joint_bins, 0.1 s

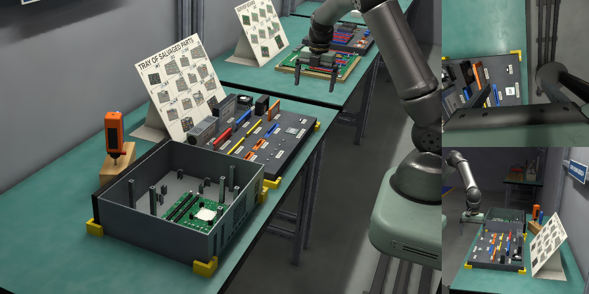R joints 8 33 -44 98 26 60 30, 437 -338 185, 0 0 -100, -100 2 0, 110. Torso joints 501. Base. Camera 92 1221 800, 35 -80 -49, -91 -42 3

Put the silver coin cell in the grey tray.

done
